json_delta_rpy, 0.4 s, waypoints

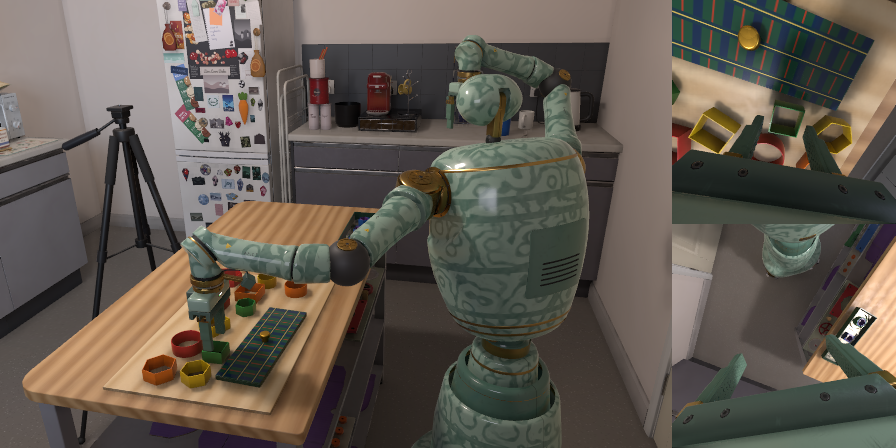R 387 -140 394, 0 0 -100, 0 100 0, 110. L 116 749 60, 1 0 -100, -79 62 -1, 55. Base. Camera -877 953 695, 83 -42 -36, -46 -89 -2

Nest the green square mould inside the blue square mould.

{"right": {"position": {"x": 0.0, "y": 0.1, "z": 0.0}}, "left": {"position": {"x": -0.8, "y": 3.0, "z": -28.0}, "rotation": {"roll": 0.0, "pitch": 0.0, "yaw": -0.5}}, "base": {"forward": 0.0, "left": -0.1, "turn_left": 0.0}}
